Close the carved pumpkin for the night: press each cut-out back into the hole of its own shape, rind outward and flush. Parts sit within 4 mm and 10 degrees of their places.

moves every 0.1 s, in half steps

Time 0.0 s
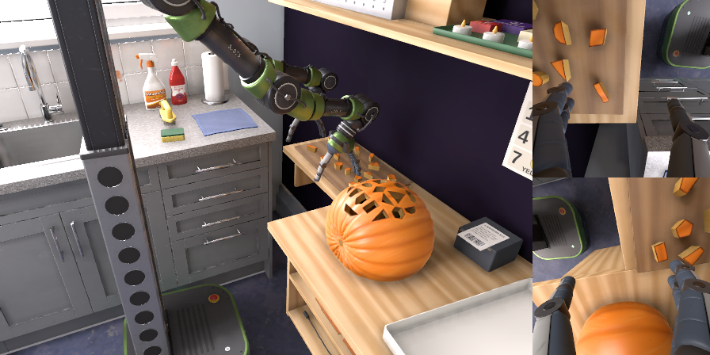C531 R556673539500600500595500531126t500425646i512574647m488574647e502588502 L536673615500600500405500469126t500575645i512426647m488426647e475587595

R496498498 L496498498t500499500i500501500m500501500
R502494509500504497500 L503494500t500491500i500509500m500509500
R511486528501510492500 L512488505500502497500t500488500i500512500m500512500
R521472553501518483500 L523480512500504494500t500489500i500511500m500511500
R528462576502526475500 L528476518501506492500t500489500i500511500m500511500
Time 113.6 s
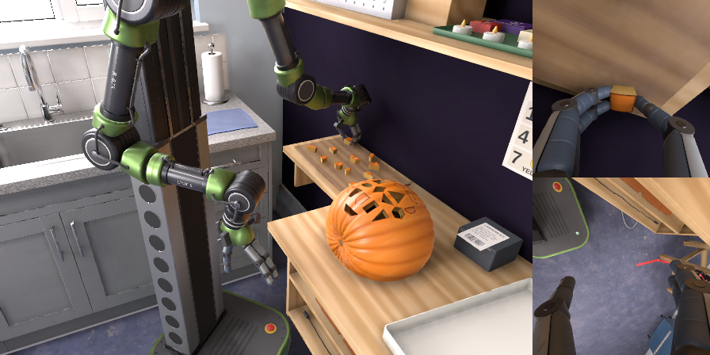C531 R485680432525595481578469446126t500425646i512574647m488574647e405605461 L585689639520597514434503575030t500525646i512479647m488478647e521607568

L497470500t500489496i500506497m500505498
L497458497t500490497m500506498
L497456497i500507498
L499460498m500507498
L497474500
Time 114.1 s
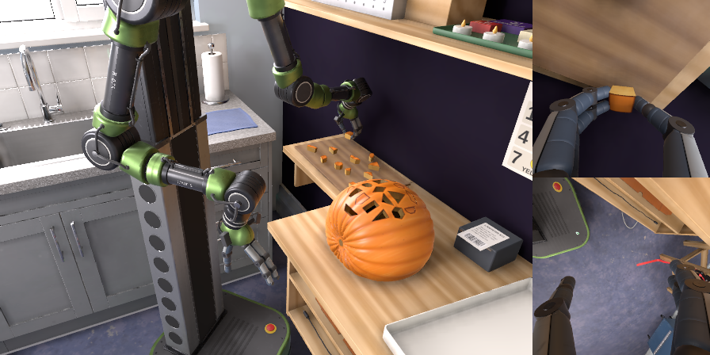C531 R485680432525595481578469446126t500425646i512574647m488574647e405605461 L585682639520597514434503575028t500523645i512478646m488478646e519608566

L497486500
hold
hold
hold
L497492481496488495500
L495486460492476491500
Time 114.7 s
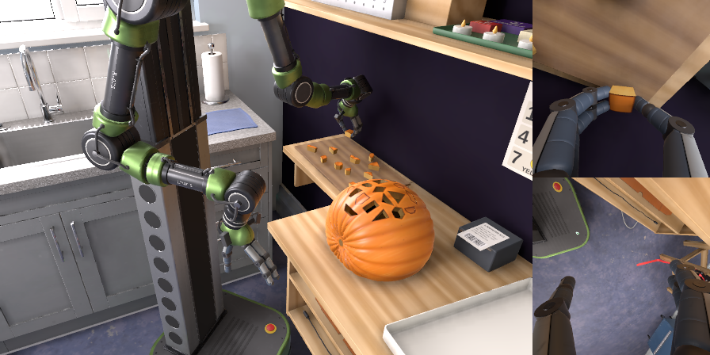C531 R485680432525595481578469446126t500425646i512574647m488574647e405605461 L585680638520597513433504574028t500523645i512478646m488478646e518608566

L493476430487460485500
L491470406483448480500
L491468382479436476500
L493468365477428473500
L496474354475424471500
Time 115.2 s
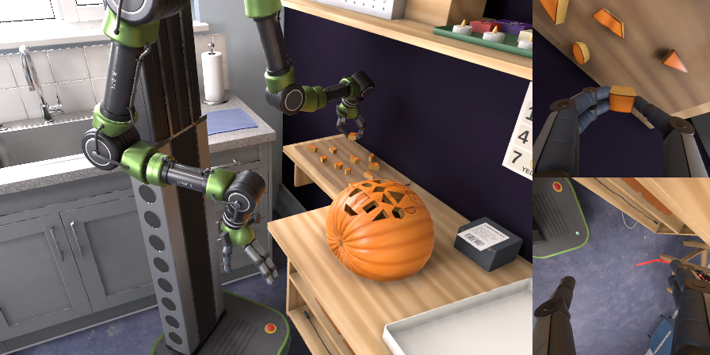C531 R485680432525595481578469446126t500425646i512574647m488574647e405605461 L584674617530594512412523541028t500523645i512478646m488478646e510612557

L501482352477422470500
L502492357478422474500
L501498362479424476500
L499502367480426483500
L498502368480428486500
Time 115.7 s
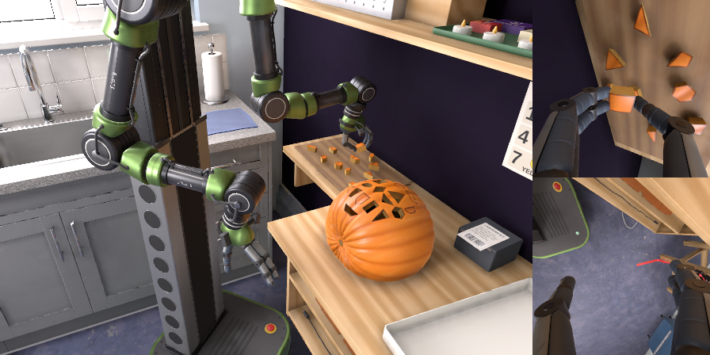C531 R485680431525595481578469446126t500425646i512574647m488574647e405605461 L585672586540590520412543482028t500523645i512478646m488478646e498614548

L498498368478430490500
L497492366476430494500
L497478366472432501500
L497464366470432505500
L495446368465432509500
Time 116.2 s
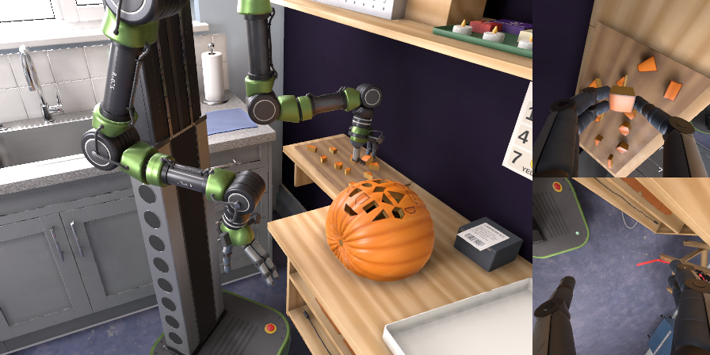C531 R485680431525595481578469446126t500425646i512574647m488574647e405605461 L585669558530592524436538433028t500523645i512478646m488478646e493614546

L495432370464432513500
L492416376460432518500
L490408380460434521500
L485404384460436527500
L481408382459438529500
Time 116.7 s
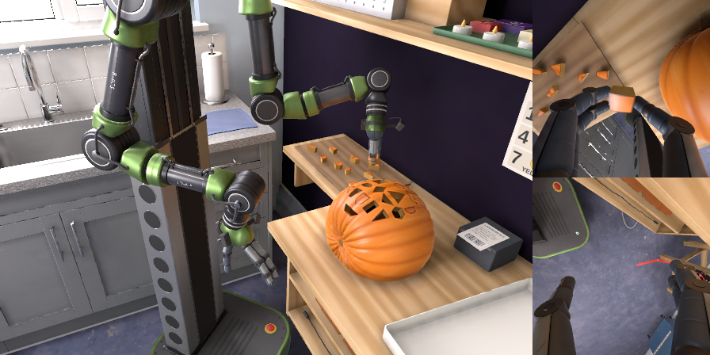C531 R485680431525595481578469446126t500425646i512574647m488574647e405605461 L582652530509599508476510403028t500523645i512478646m488478646e498614546

L480414378460438534500
L479424373463440537500
L481438372466444537500
L483452378469450534500
L485466390473456530500
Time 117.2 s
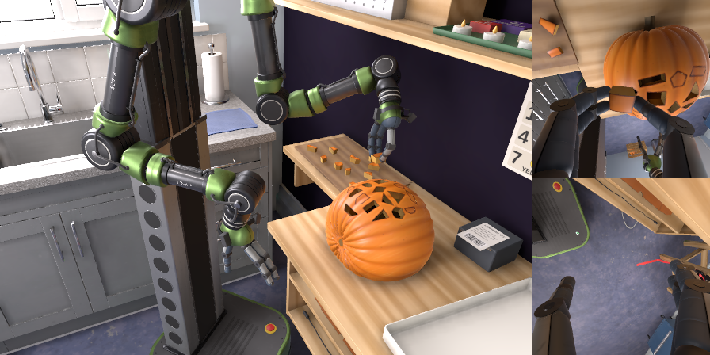C531 R485680431525595481578469446126t500425646i512574647m488574647e405605461 L578636502485597481521484403028t500523645i512478646m488478646e502614544

L488478405478464527500
L488498434486476517500
L489516459
L492520481
L494514492497500500500
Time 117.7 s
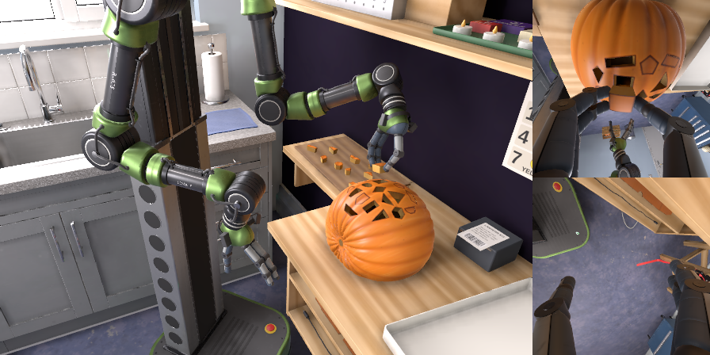C531 R485680431525595481578469446126t500425646i512574647m488574647e405605461 L575636488477592469539479410028t500523645i512478646m488478646e502614543

L496506498
hold
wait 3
L498500501
hold
L498500504
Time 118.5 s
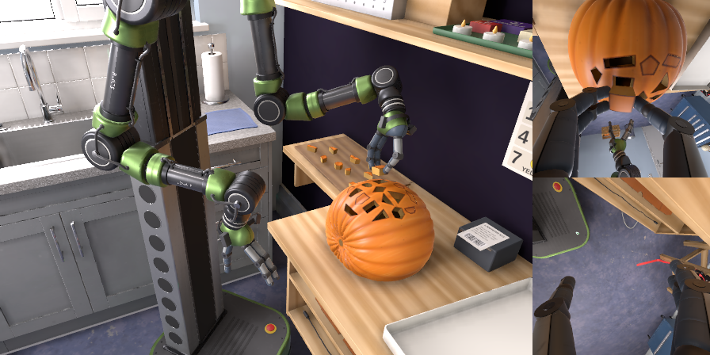C531 R485680431525595481578469446126t500425646i512574647m488574647e405605461 L575637488477592468539478410028t500523645i512478646m488478646e501614544

hold
hold
hold
L499506498500498500500
L497514497
L499518496
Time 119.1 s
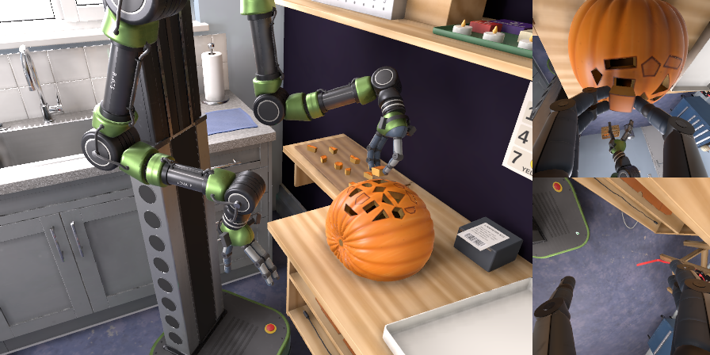C531 R485680431525595481578469446126t500425646i512574647m488574647e405605461 L575638488477592468539478411028t500523645i512478646m488478646e501614544

L499514496
L499508498
L497504500
hold
hold
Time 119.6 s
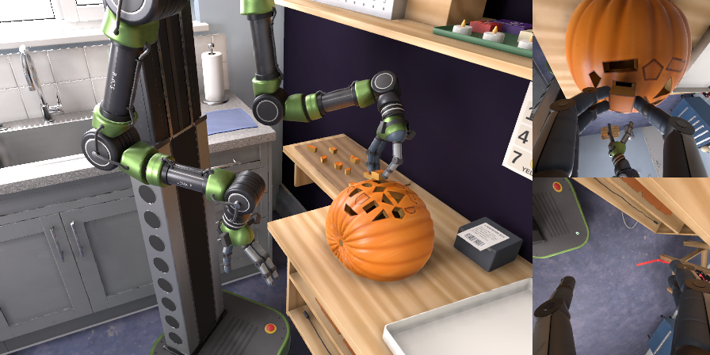C531 R485680431525595481578469446126t500425646i512574647m488574647e405605461 L575641487478592468539478411028t500523645i512478646m488478646e500614544

Lt500493498m500508497
hold
hold
L500502500497500500500
L500504497
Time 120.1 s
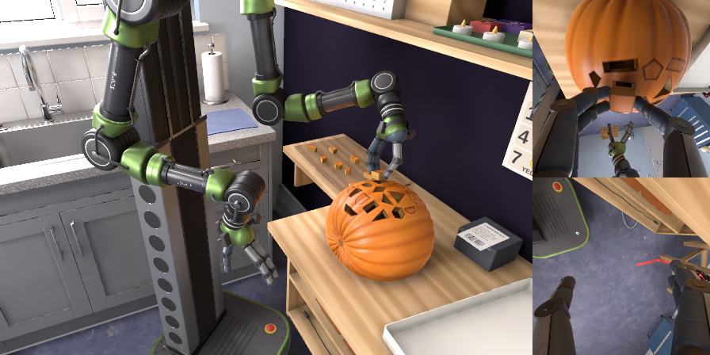C531 R485680431525595481578469446126t500425646i512574647m488574647e405605461 L575641487478592467539478411028t500524645i512479646m488478646e500614544

L499510496
L499512496
L499512496
hold
L499504498
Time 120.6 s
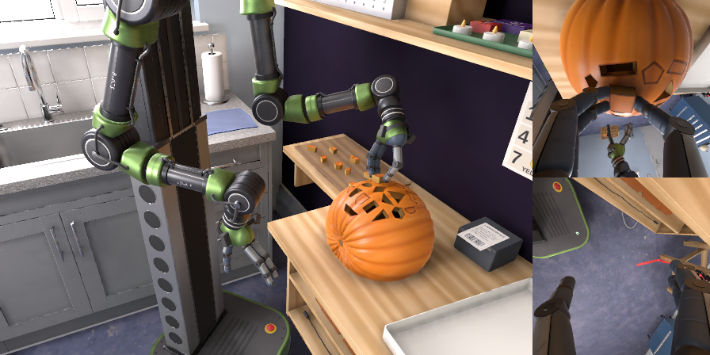C531 R485680431525595481578469446126t500425646i512574647m488574647e405605461 L575643486478592467539477411028t500524645i512479646m488478646e500614544

hold
hold
Lt500494499i500505499m500505499
Lt500498500i500502500m500502500
Lt500501500i500499500m500499500
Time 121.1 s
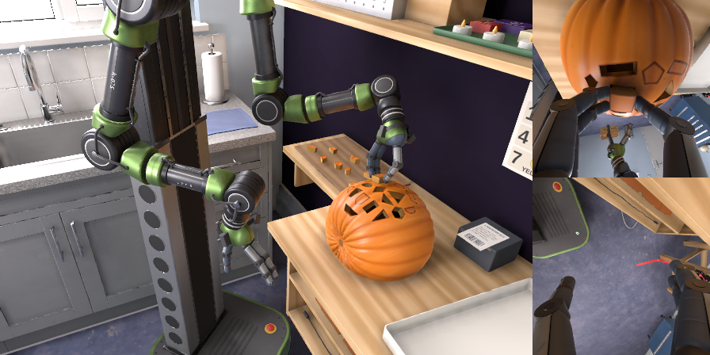C531 R485680431525595481578469446126t500425646i512574647m488574647e405605461 L575643486478592467539477411029t500525645i512479646m488478646e500614544

Lt500502500i500498500m500498500
Lt500503500i500496500m500496500
Lt500503500i500495501m500496500
Li500495501
Li500495501
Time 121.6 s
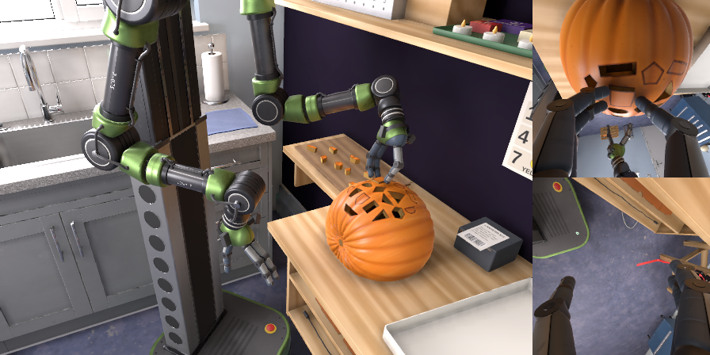C531 R485680431525595481578469446126t500425646i512574647m488574647e405605461 L576643486478592467539477411037t500528645i512476646m488473646e500614544

hold
Li500496501
L498498501
L497486505
L495476512
L486482533i500499500
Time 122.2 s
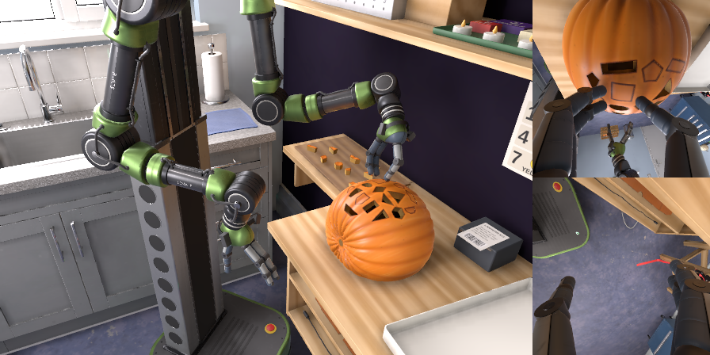C531 R485680431525595481578469446126t500425646i512574647m488574647e405605461 L575641487478592467539477411039t500529645i512472647m488473646e500614544

L476500549m500499500
L478520539t500501500
L486528517
L494526500
L499520496
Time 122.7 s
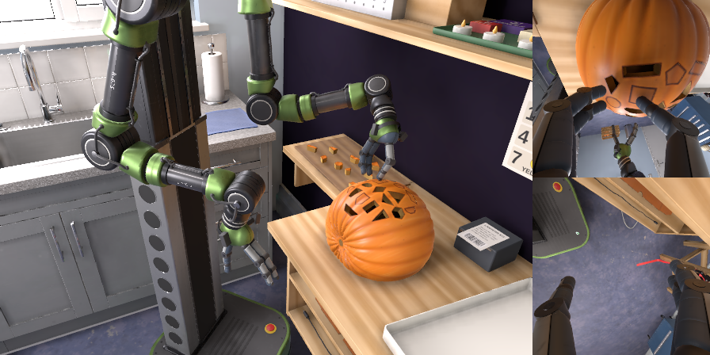C531 R485680431525595481578469446126t500425646i512574647m488574647e405605461 L572645492478592466539477411040t500529645i512471647m488472646e495614545

hold
Lm500499500
hold
Lt500502501
hold
L500504500t500506501i500496500m500496501
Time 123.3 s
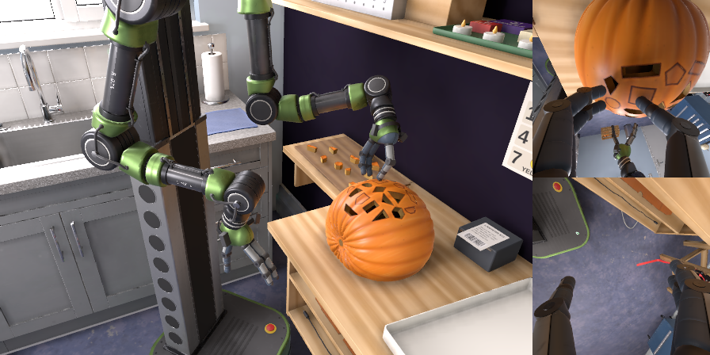C531 R485680431525595481578469446126t500425646i512574647m488574647e405605461 L572645492478591466539476411041t500529645i512471647m488471646e495614546

L498488504t500517501i500488500m500487501
L499472514503500500500t500523500i500486499m500485500
L499464543507498496500t500517500
L500472574512494492500t500504499
L499504601519490489500t500497500i500497500
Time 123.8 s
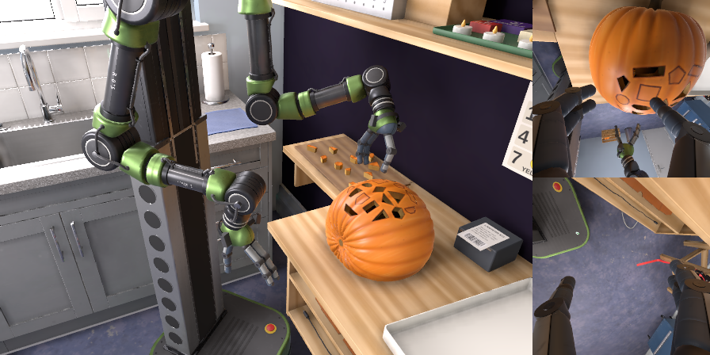C531 R485680431525595481578469446126t500425646i512574647m488574647e405605461 L573640501481593470541479411075t500548645i512457646m488456647e494614546

L499538613524488488500
L499570613527486488500
L501588609527486488500
L501594607525484486500t500499500
L500592608524484488500
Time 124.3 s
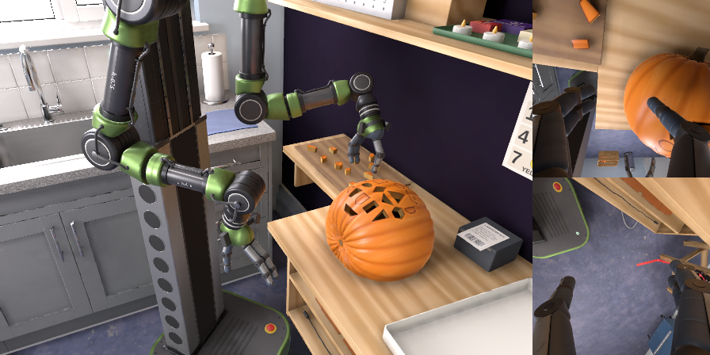C531 R485680431525595481578469446126t500425646i512574647m488574647e405605461 L573657526493599486549491413072t500545646i512456646m488456646e484614546

L500590605522486489500
L501586597521488490500
L499576585519488492500
L498564572515490493500
L499554548512492495500
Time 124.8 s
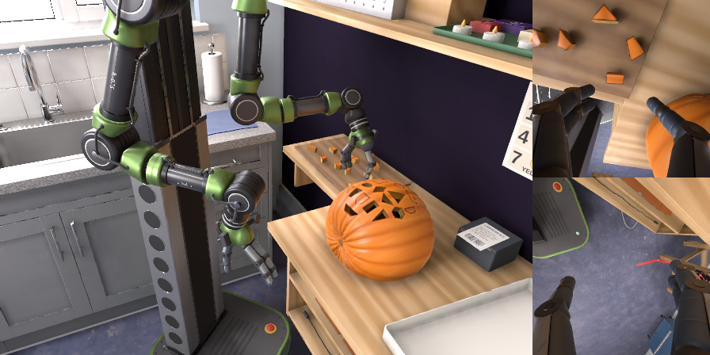C531 R485680431525595481578469446126t500425646i512574647m488574647e405605461 L574674545499600498557499418072t500545646i512456646m488456646e480613544

L499546524506496498500
L500532506
L498518501
L500508500
hold
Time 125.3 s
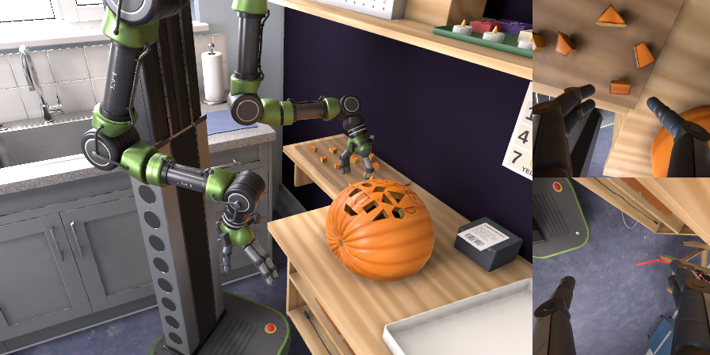C531 R485680431525595481578469446126t500425646i512574647m488574647e405605461 L574679547500600500558500418072t500545646i512456646m488456646e480613543

hold
hold
L500514503t500496500i500504500m500504500
L501528507t500495500i500505500m500505500
L501538507t500495500i500505500m500505500
L501540504t500495500i500505500m500505500
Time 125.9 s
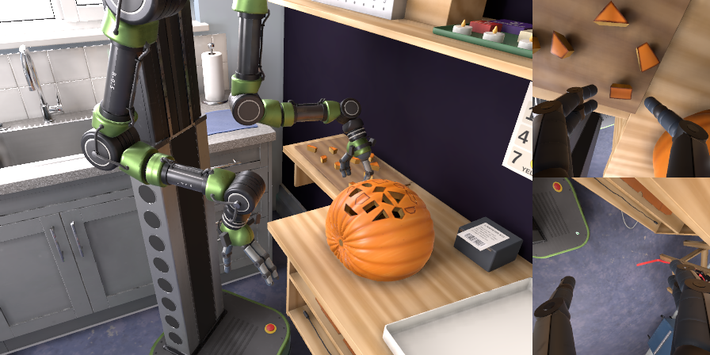C531 R485680431525595481578469446126t500425646i512574647m488574647e405605461 L574683548500600500557500418064t500541646i512460646m488460646e481614544

L498532501t500495500i500505500m500505500
L497524500t500495500i500505500m500505500
L497514500t500495500i500505500m500505500
Lt500495500i500505500m500505500
Lt500495500i500505500m500505500
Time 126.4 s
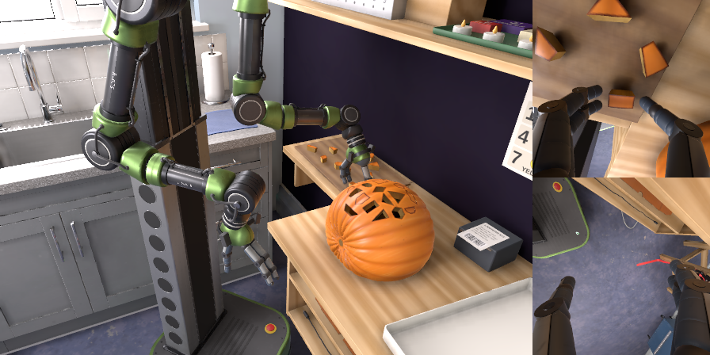C531 R485680431525595481578469446126t500425646i512574647m488574647e405605461 L574689548500600500558500418050t500534646i512467647m488467647e482614544

L500500500t500495500i500505500m500505500
L500500500500502500500t500495500i500505500m500505500
Lt500495500i500505500m500505500
Lt500494500i500505500m500505500
Lt500494500i500505500m500505500
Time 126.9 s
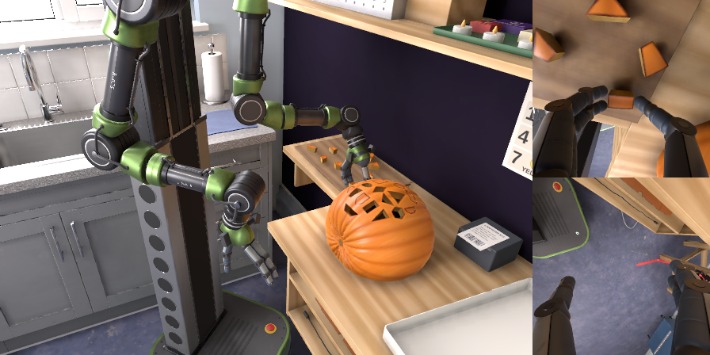C531 R485680431525595481578469446126t500425646i512574647m488574647e405605461 L574689548500600500557500418035t500526646i512474647m488474647e482614544

Lt500494500i500505500m500505500
L498498501t500499500i500501500m500501500
L498494501t500496498i500503499m500503499
L498488501t500492497i500505498m500505498
L499472498t500490497i500507498m500507498
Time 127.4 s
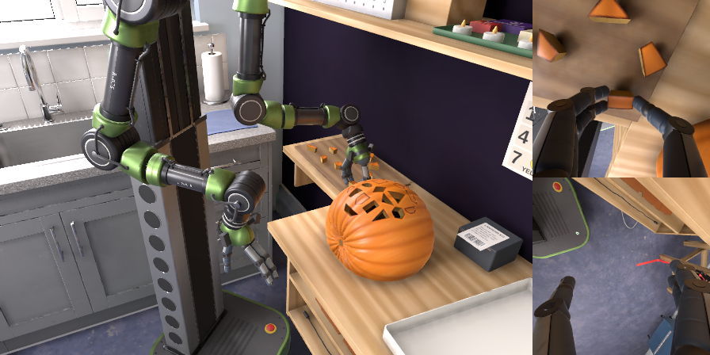C531 R485680431525595481578469446126t500425646i512574647m488574647e405605461 L574687548500600500557500418031t500523645i512476646m488475646e482614544

L499460498
L499456498m500507498
L498462501
L498474501
hold
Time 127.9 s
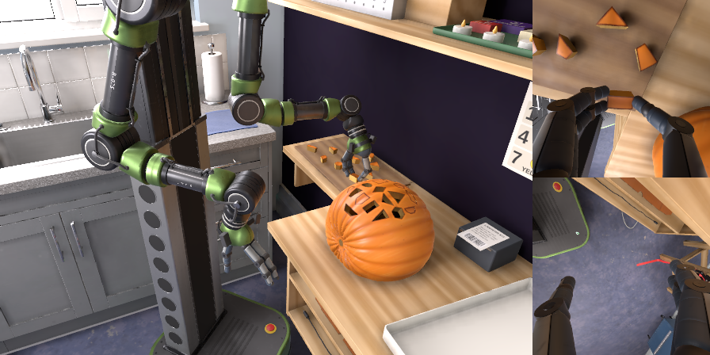C531 R485680431525595481578469446126t500425646i512574647m488574647e405605461 L574680548500600500557500418030t500523645i512476646m488475646e480614543

hold
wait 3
L502500499
hold
hold
hold
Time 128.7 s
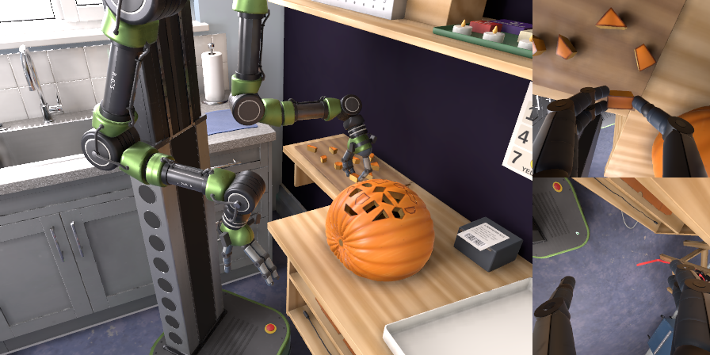C531 R485680431525595481578469446126t500425646i512574647m488574647e405605461 L574680548500600500557500418030t500523645i512476646m488475646e481614543

L502496496505512496500
L505492493510524494500
L508486488518542490500
L513482484522556486500
L519478476528570484500
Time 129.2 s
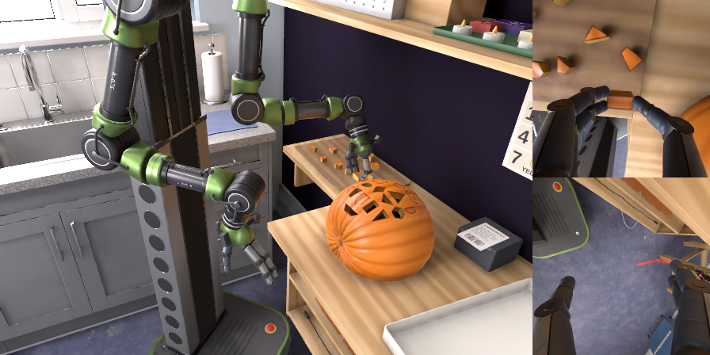C531 R485680431525595481578469446126t500425646i512574647m488574647e405605461 L576677546508599510533507406030t500523645i512476646m488475646e481614544

L522476471533580483500
L526472465535586483500
L526472462534586484500
L526470460534588487500
L529470457534588487500
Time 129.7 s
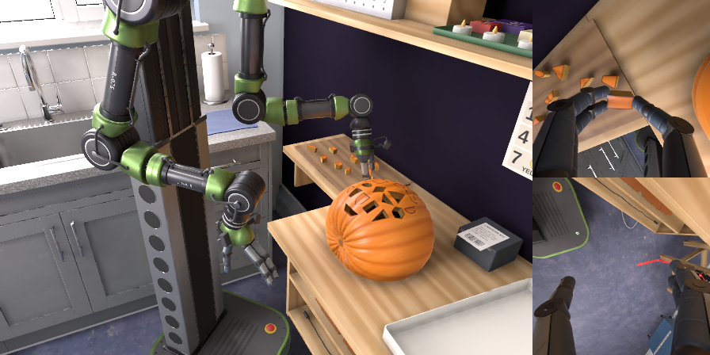C531 R485680431525595481578469446126t500425646i512574647m488574647e405605461 L583671538532592523472532410030t500523645i512476646m488475646e483614547

L529468454535588489500
L529468451536588490500
L531466447538586492500
L534464445538586492500
L536464440538588492500
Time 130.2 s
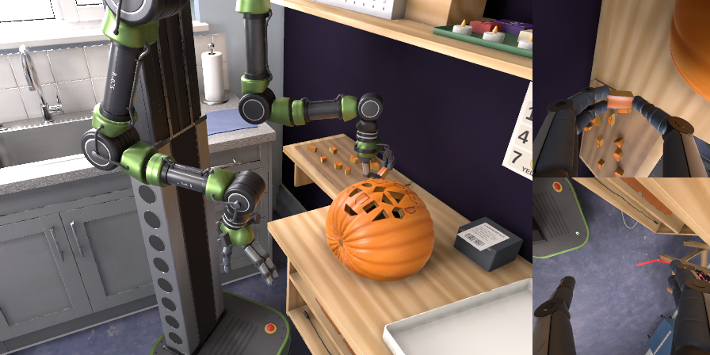C531 R485680431525595481578469446126t500425646i512574647m488574647e405605461 L591664527554582519429556458030t500523645i512476646m488475646e490614547

L538460436538588492500
L537458432536588490500
L540454429536588490500
L542452425536588490500
L540450421538588489500
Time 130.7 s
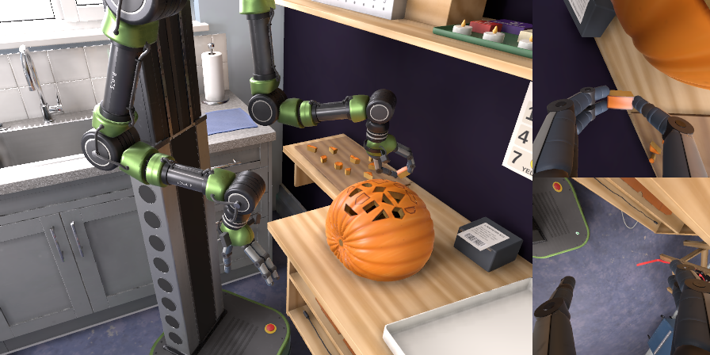C531 R485680431525595481578469446126t500425646i512574647m488574647e405605461 L600654511566575499428564527030t500523645i512476646m488475646e498614544

L537450416541586489500
L533452412542586491500
L524454408547582494500
L515456403551580496500
L503456398556578497500
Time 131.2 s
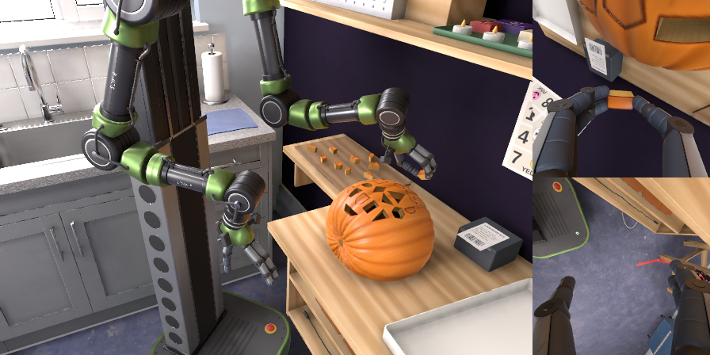C531 R485680431525595481578469446126t500425646i512574647m488574647e405605461 L606644490564575483468546583030t500523645i512476646m488475646e507613536

L489458394560576499500
L472462393562572502500
L455464394566568504500
L437466398567566508500
L423470403570566511500
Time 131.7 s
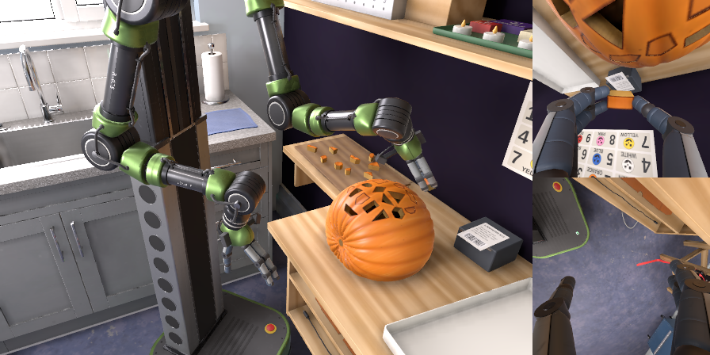C531 R485680431525595481578469446126t500425646i512574647m488574647e405605461 L598636467553584491518499598030t500523645i512476646m488475646e513609522

L411478413571564516500
L398486426571562519500
L391496443569560523500
L387504460569558528500
L392512479567554530500
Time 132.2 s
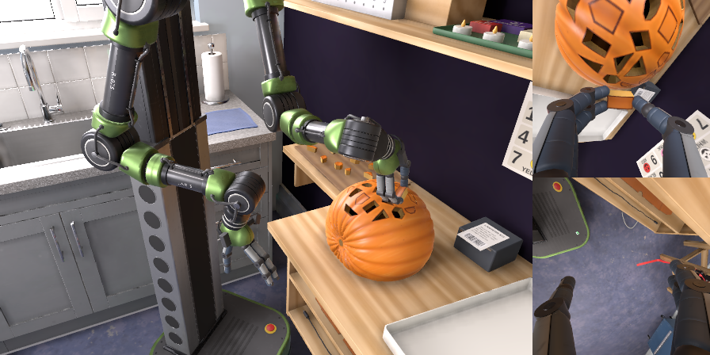C531 R485680431525595481578469446126t500425646i512574647m488574647e405605461 L575635453540590517563460566030t500523645i512476646m488475646e509606510

L404514492561550529500
L418514502555542527500
L436514508546534524500
L461520512530522517500
L485526516516512510500
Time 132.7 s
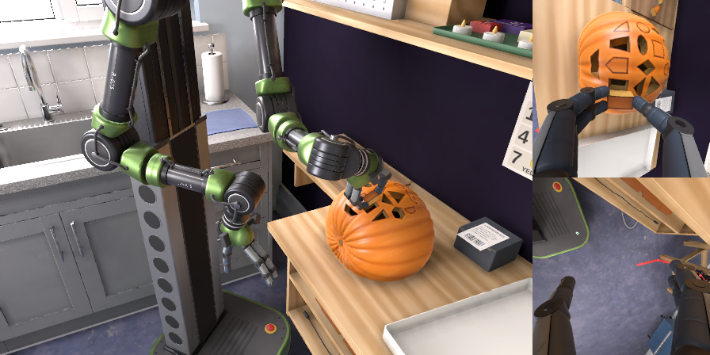C531 R485680431525595481578469446126t500425646i512574647m488574647e405605461 L560639454532586539584455530030t500523645i512476646m488475646e503606509

L500524516
L503516513
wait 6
L498498504
hold
hold
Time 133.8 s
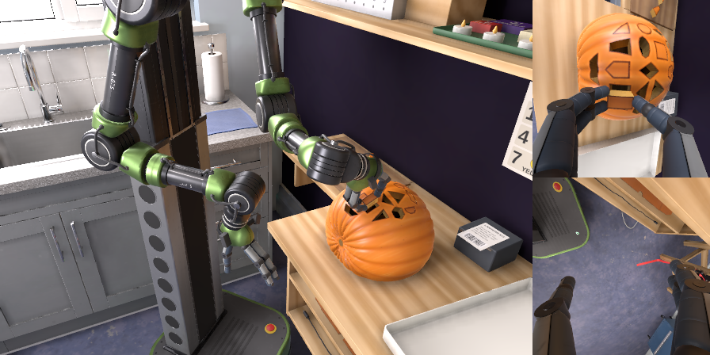C531 R485680431525595481578469446126t500425646i512574647m488574647e405605461 L560641455531586540585456529030t500523645i512476646m488475646e503607510

hold
L498506507498502501500
L499512508
L502514512497502500500
L502512509
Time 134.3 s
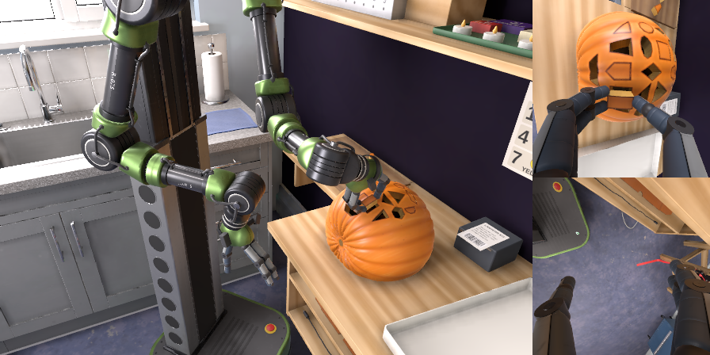C531 R485680431525595481578469446126t500425646i512574647m488574647e405605461 L561643456531587539585456528030t500523645i512476646m488475646e503607512

L501508507
hold
hold
hold
L501502504
L502506506
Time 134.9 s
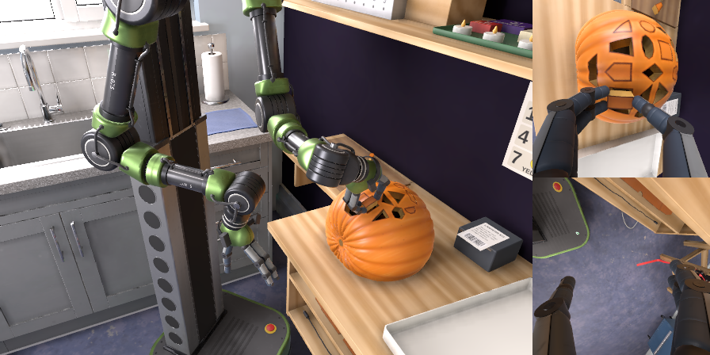C531 R485680431525595481578469446126t500425646i512574647m488574647e405605461 L561645457531587539585456529030t500523645i512476646m488475646e503608512

L504510507502500499500
L504512507
L504512507
L504510507
L502506506
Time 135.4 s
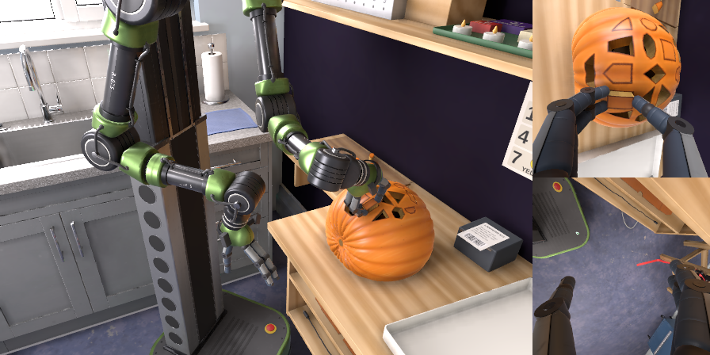C531 R485680431525595481578469446126t500425646i512574647m488574647e405605461 L562647458532586540585456528030t500523645i512476646m488475646e503608513

L502504506
hold
hold
L501502504t500495499i500506499m500506499
Lt500498500i500502500m500502500
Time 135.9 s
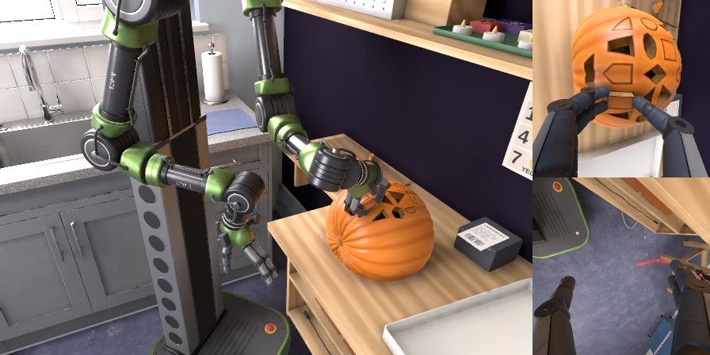C531 R485680431525595481578469446126t500425646i512574647m488574647e405605461 L562647458532586540585456528031t500523645i512476646m488476646e503608513

Lt500501500i500499500m500499500
Lt500502500i500497500m500497500
Lt500503499i500496500m500496500
Lt500503499i500495500m500495500
L498502504
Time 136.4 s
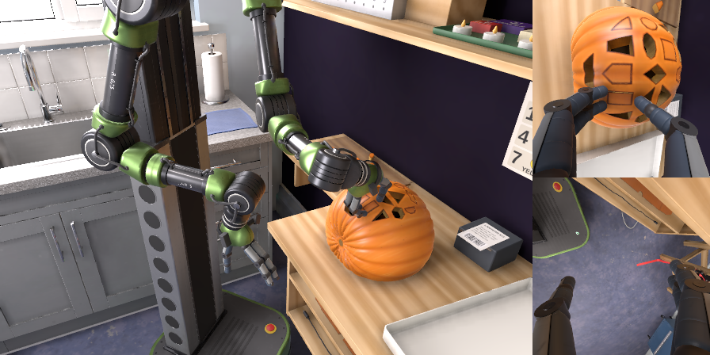C531 R485680431525595481578469446126t500425646i512574647m488574647e405605461 L562648458532586539585456528038t500527645i512473646m488472646e503608513

Li500496500m500496500
L497500503i500497501
L496490498i500497501m500497501
L489484493i500499501
L467494486t500502500i500501500m500501500
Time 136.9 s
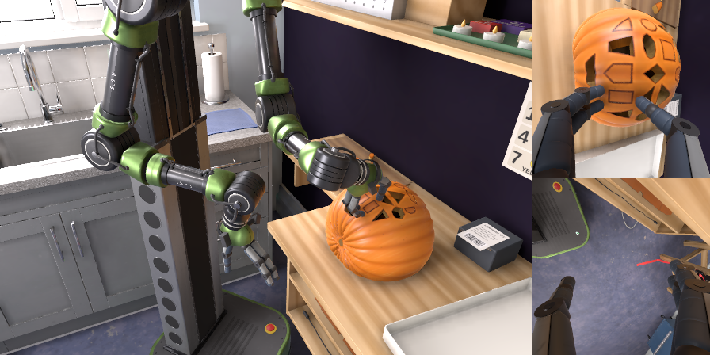C531 R485680431525595481578469446126t500425646i512574647m488574647e405605461 L561646457532586540585456528043t500528645i512469647m488468647e503608513

L448512482t500502501i500502500
L457524489m500502500
L480524501
L499520508
L505516509
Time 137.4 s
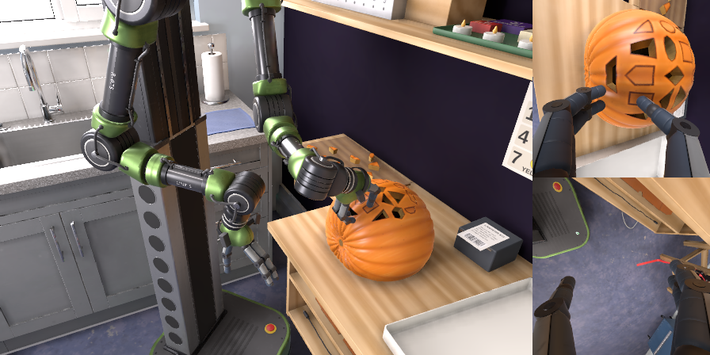C531 R485680431525595481578469446126t500425646i512574647m488574647e405605461 L555651456532586540585455528043t500530646i512471647m488470647e501608512

L504510507
hold
hold
hold
L497494500t500504500i500496500m500497500
L492476494498500504500
